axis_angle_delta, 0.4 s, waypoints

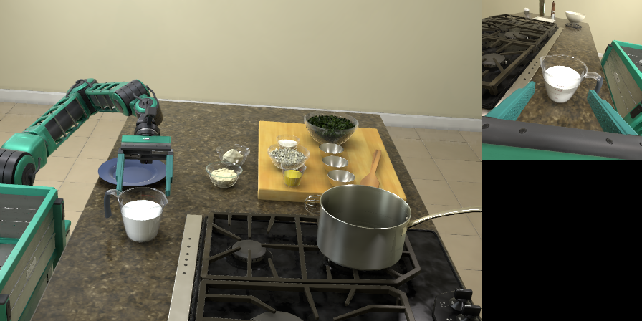R 143 -445 79, -91 -8 -41, -9 100 0, 109. Camera -1306 -664 849, 91 -1 -42, 2 -100 6

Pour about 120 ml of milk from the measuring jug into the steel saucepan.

position: -5.5 -0.5 -2.6; rotation: -0.13 0.20 -0.97 0.5
